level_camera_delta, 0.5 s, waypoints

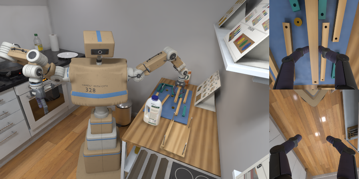R -487 580 718, 0 100 -1, 72 0 -69, 62, tips 0 -40 146, 0 39 147. L 468 745 1262, 1 100 1, 93 0 -38, 15, tips 0 15 144, 0 -16 146. Base. Camera 837, 4 50 87, 100 -7 0

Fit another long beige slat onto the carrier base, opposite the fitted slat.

R500500500500500500500t500500500i500500500 L471443318499502501486t500470483i500544470 B500500500
